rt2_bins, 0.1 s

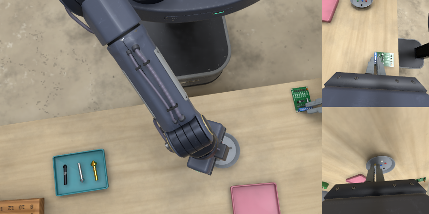R 603 -47 27, 21 37 -91, -87 48 0, 4. L 524 220 22, 0 -56 -83, -100 1 0, 7. Camera 592 -191 777, -17 3 -99, 15 99 1

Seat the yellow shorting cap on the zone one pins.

0 129 128 128 127 128 156 255 128 128 128 128 128 128 255
